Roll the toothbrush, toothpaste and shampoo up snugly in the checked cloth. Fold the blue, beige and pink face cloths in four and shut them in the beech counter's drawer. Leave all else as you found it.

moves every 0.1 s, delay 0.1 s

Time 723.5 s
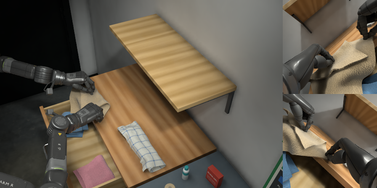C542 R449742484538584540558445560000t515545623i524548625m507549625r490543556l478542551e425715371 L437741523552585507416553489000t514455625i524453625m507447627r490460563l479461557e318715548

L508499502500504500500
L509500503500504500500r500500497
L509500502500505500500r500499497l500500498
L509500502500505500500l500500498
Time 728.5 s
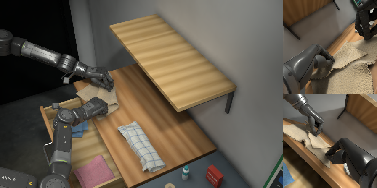C542 R453741490537584539558446561000t514544623i523547625m505549625r490543556l478542551e426714377 L457741529552585491416553514000t514454625i524453625m507447627r490457556l478458551e338691550

R500504500t501500499r500499503l501498503
R499503499t501508497i499495498m499495498r500498504l501498503
R498502498500501500500t502515494i498491496m499491496r500499502l501500502 L498500499
R496502496t503517493i497491496m499490495r499500499l500501500
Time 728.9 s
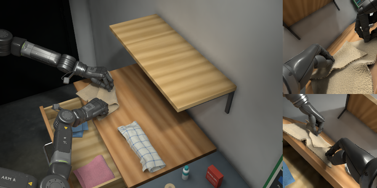C542 R453742491537584539558446561000t514543622i524547625m505550625r490542558l479540553e425715377 L457741529552585491416553514000t514454625i524453625m507447627r490457556l478458551e338691550

R495501495500502500500l500501498 L497500499
R494501495t503515494r500501498e500501498 L497500498
R494501495500501500500i496494497m503492496r500501498e500500498 L497499498
R494500494500501500500e499501497 L496500498
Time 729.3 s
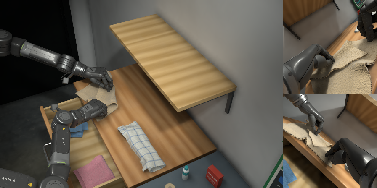C542 R451743489538584538559446560000t513547621i524544623m502547624r490542557l478541552e425716377 L456741528552585491416553514000t514454624i524453625m507447627r490457556l478458551e337691551

R494501494500502500500t504514494i497493497e499502497 L496500498
R494501494e499503498 L496500498
R493500494500501500500i498491496 L495499498
R493500494500501500500 L495499498501500499500
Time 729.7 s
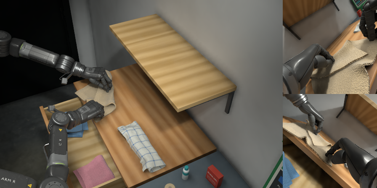C542 R449743487539584538560446559000t515548622i523546624m508550625r490543556l478541551e425716376 L455741528552585491416553514000t514454624i524453625m507447627r490457556l478458551e336693551

R493500494500502500500 L495499498
R494500493 L495500498500500500500
R494500494 L495499498
R495501495499501500500 L496499498
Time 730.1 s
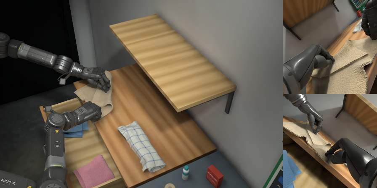C542 R446743485540584537561445557000t515548622i524546624m508549625r490543556l478541551e424718374 L453741527553585492417553515000t514454624i524453625m507447627r490457556l478458551e334695552

R496501496 L497500498
R497500497500501500500 L498500499
L498499499
L499499499
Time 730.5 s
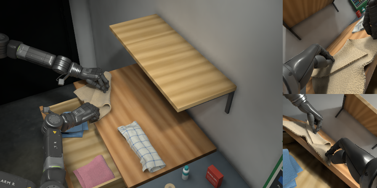C542 R445743484540584537562445557000t515548622i524546624m508549625r490543556l478541551e423718374 L452741527552585491416553514000t514454624i524453625m507447627r490457556l478458551e332695552

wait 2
R499500497 L499499498
R499500496 L499499497
R499500495 L497500495
R499500494500501500500 L496500492
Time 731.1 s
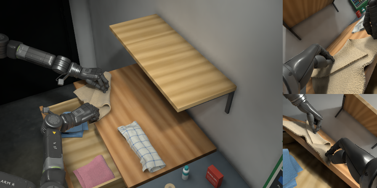C542 R445743484540584537562445557000t515548622i524546624m508550625r490543556l478541551e423718373 L451741527552585491416553514000t514454624i524453625m507447627r490457556l478458551e332696552

R499499493 L496499492
R499499493 L497499493
R500499494 L498499494
R500499495500501500500 L498499495
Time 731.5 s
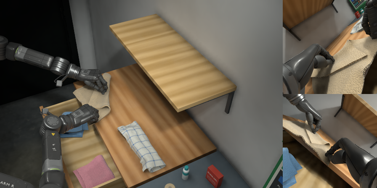C542 R444742481541584536562445556000t515548622i524546624m508549625r490543556l478541551e423718371 L450741524552585492416553514000t514454624i524453625m507447627r490457556l478458551e331699552

hold
hold
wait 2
R499497500t502510496i498495498m498493496 L500497499t502492497i499502499m499506496r500500501l500500501
R499495500t500491501i502510502m500508499r500500503l501499503 L499495499t501510501i502489502m500491499r500500503
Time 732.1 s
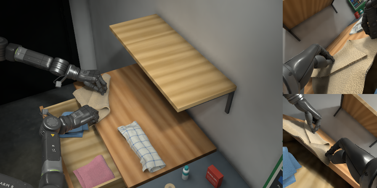C542 R445742480541584536563445556000t515548622i524546624m508549625r490543556l478541551e423719371 L450741523552585492416553514000t514454624i524453625m507447627r490457556l478458551e330699552

R499492499t500470503i501530503m500527501r500497505l501498507 L499491499499500500500t501528501i502471502m501478499r500502507l501502505
R499489499t501466504i502538502m500529501r500498505l500499505e504493500 L498488499499499499500t502532501i500466501m500476500r500502508l501502508
R499487499501500499500t500468502i501528499m499521500r500499503l500499503 L497485499500499498500t501534498i499479499m499479499
R499487500502500498500t500483500i498515498m499513499r500500502l500500502 L496486499500498498500t501526497i498487499m499487499r500501503l500501504
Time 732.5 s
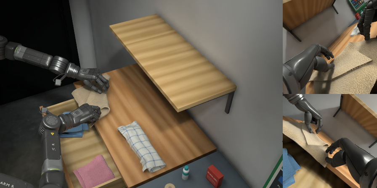C542 R444740480541584536563445556029t515526625i526569628m507571626r490541561l479539557e424717371 L449738523553584491417554513030t515473626i526429627m508428626r490459562l479460555e330698552

R499489499502500498500r500500502l501499502 L495488498499497497500t500519496m499493499r500500502
R498492499502500498500r500500502l500500502 L493489497499497497500t499504500
R497493497503500497500m500502500r500500502 L488490497500495496500t499495501r500500501
R495494496504500496500r500500502l500500501 L483491497500494494500t500492502
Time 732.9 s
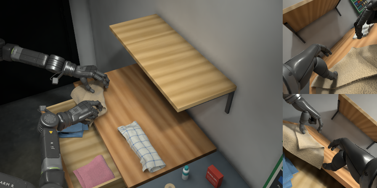C542 R444735480543582538561442554060t515509625i524584626m507583625r490541564l479539559e424716371 L447733522556582492418557510068t515499622i524416626m506416625r490459566l478461559e326701552

R493495494504501496500r500500502 L478493498500492493500e475525495
R491497494504501495500 L475493497500491493500e473525493
R491498493504501495500 L473494496500491493500t500499500
R492498493504501495500 L472496496500492493500
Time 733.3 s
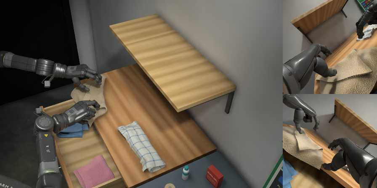C542 R442733479548577542558436550060t515509625i524584626m507584625r490540566l478539560e422719369 L439730522564577499423564501061t515491624i524416626m506415625r490460566l478461559e316712550

R492498493504501495500 L474497497500493493500
R492499494504500496500 L476498496501493494500
R493500495503500496500 L478500496501494495500
R494501495503500497500 L479502496501495495500
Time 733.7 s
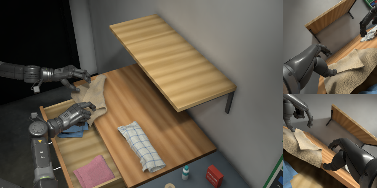C542 R438733476554571546554429546060t515509625i524584626m507584625r490541566l478539560e420722366 L428728521571570507430571493060t515491624i524416626m506415625r490460566l478461559e304721546

R493502495503500497500e498504495 L478504495501496496500
R493503495503500497500 L478505495500496496500
R494504495503500497500 L480507496500496496500
R495505495502500497500 L482508496501496497500e481510487
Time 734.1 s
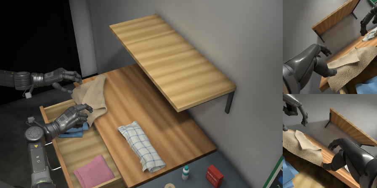C542 R436734475557566549550425543060t515509625i524584626m507584625r490541566l478539560e418724364 L419730520575565512436576489060t515491624i524416626m506415625r490460566l478461559e295728541

R496506496502500498500 L486509496501497498500
R497507498501500498500 L490509497501498498500
R498507499501500498500 L495510498500499498500
R499507499 L498510499500500498500
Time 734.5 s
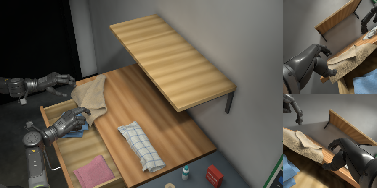C542 R434737473559563551548422541060t515509625i524584626m507584625r490541566l478539560e416726362 L413734519577562516439578487060t515491624i524416626m506415625r490460566l478461559e287732535

R501509500501500499500 L500511499
R502510501 L501512500
R502510501 L501511500
R502508501 L501510500501500499500
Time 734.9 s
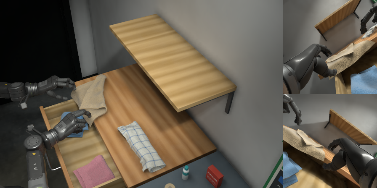C542 R435740474560561551546421540060t515509625i524584626m507584625r490541566l478539560e414728362 L413739519578561516441579487060t515491624i524416626m506415625r490460566l478461559e285736531

R502505500 L501507500
R501503500 L501504500
hold
L500500499
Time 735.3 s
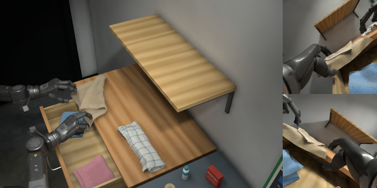C542 R435743474560561551546421540060t515509625i524584626m507584625r490541566l478539560e414729362 L413742519578560516441580487060t515491624i524416626m506415625r490460566l478461559e285738527

hold
L500499499
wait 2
R500500500 L500499499500499501500t500506500i500494499m500494500
R500501501500499500500 L500500499t500510500i500490499m500490500
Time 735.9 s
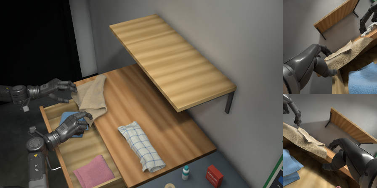C542 R435744474560561551546421540060t515509625i524584626m507584625r490541566l478539560e413729362 L413743519578560517441580487060t515491624i524416626m506415625r490460566l478461559e285739527

R500502502500498500500 L501501498500498501500
R500503502500498500500 L502503497499498502500
R501504503500497501500e503497500 L503503497499497503500
R501505505500496501500e504496501 L504504498500496503500
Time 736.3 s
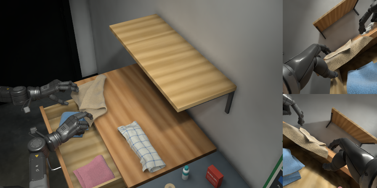C542 R436745475559561553545421541060t515509625i524584626m507584625r490541566l478539560e414729362 L414744518576562518439578485079t515500624i524406625m506406625r490460566l478461559e286739527

R503504505500496500500 L504505498500496503500
R503503506500496500500 L504505499499496502500
R503502506500497500500 L505505500499496502500e508503499
R503501507500497500500 L505505502500496502500
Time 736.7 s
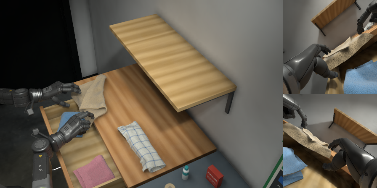C542 R437747478555562556543421544060t515509625i524584626m507584625r490541566l478539560e415728363 L416746518572565522438576480080t515501624i524406625m506406625r490460566l478461559e290741526

R504501507500497500500 L507505504500496501500
R505500507500498500500 L508505504500497501500
R505499506 L509503504500498501500
R505498506 L509500504
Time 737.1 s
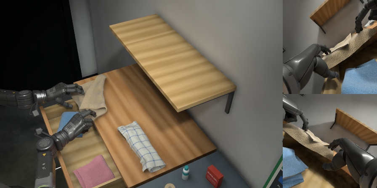C542 R439748481553562558542421545060t515509625i524584626m507584625r490541566l478539560e416727365 L419749520570567526437574477080t515501624i524406625m506406625r490460566l478461559e294742525

R506499506 L509499505
R506499506 L509499504
R505498504 L508499503
R503498503 L507499502
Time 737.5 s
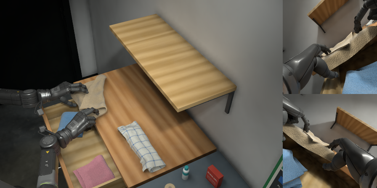C542 R441748484553562558542421545060t515509625i524584626m507584625r490541566l478539560e416727367 L423749522570567526437574477080t515501624i524406625m506406625r490460566l478461559e298743525

R502498502 L505499502
R502498501 L503498501
hold
R500499500
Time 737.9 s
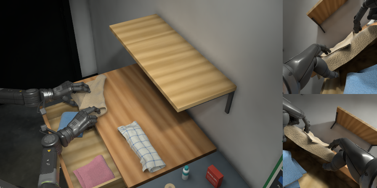C542 R443747485553562558542421545060t515509625i524584626m507584625r490541566l478539560e417727368 L425749523570567526437574477080t515501624i524406625m506406625r490460566l478461559e300743525

hold
hold
R499499499
Re502497500
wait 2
R499498499t500502500i500499500m500497500 L499497499t500496500i500505500m500503500
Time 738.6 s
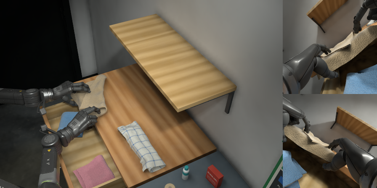C542 R443747485553562558542421545060t515509625i524584626m507584625r490541566l478539560e417726368 L425749523570567526437574477080t515501624i524406625m506406625r490460566l478461559e300743525

R499496499t500504500i500496500m500495500 L498495499t500494500i500507500m500505500
R499494499m500495500 L498493499i500507500m500505500
R499494498500499500500t500504500i500496500m500495500 L497492499t500494500i500507500m500505500
R499495498t500504500i500495500m500495500 L497492499500501500500t500495500i500506500m500505500
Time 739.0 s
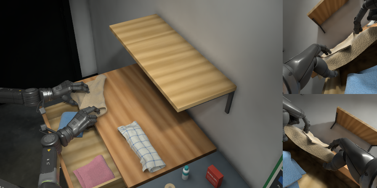C542 R442746485553562558542421545054t515512625i524581626m507580625r490541566l478539560e417726368 L425748523570567526437574477070t515496624i524413625m506410625r490460566l478461559e300742525

R499495498t499504500i500494500m500495500 L497493498t500495500i500506500m500505500
R498496499t499504500i500494500m500495500 L497494498500501499500t500495500i500506500m500505500
R499496498t500504500i500493500m500495500 L497495499500501499500t500495500i500505500m500505500
R499497498t500505500i500493500m500495500 L496496500t500496500i500505500m500505500
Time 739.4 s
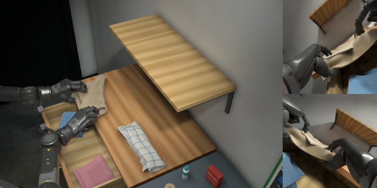C542 R442745485553562558542421546044t515516625i524575626m506574625r490541566l478539560e418725367 L424745522570567525437574478057t515490624i524420625m506416625r490460566l478461559e299741527

R499497498501501500500t500505500i500493500m500495500 L496496499500501500500t500496500i500505500m500505500
R498497498t500505500i500493500m500495500 L496496499500502499500t499496500m500505500
R498497498500501500500t500505500i500493500m500495500 L496496500t499496500i500504500m500505500
R498498498t500506500i500493500m500495500 L496498500t500496500i500504500m500505500
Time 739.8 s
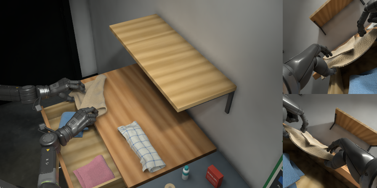C542 R442744484553561558542421545031t515521625i524566626m506568625r490541566l478539560e418725367 L422744522571566523437575479046t515485624i524426625m506422625r490460566l478461559e297740528

R498498498500501500500t500506499i500493499m500495500 L497498499500501499500t500496500m500505500
R498499498t500506499i500493499m500495500 L496498499501502499500t500496500i500504500m500505500
R498499498t500506500i500493500m500495500 L496498500t500496500m500505500
R498499498500501499500i500495500m500495500 L496498500500501499500t500496500i500503500m500505500
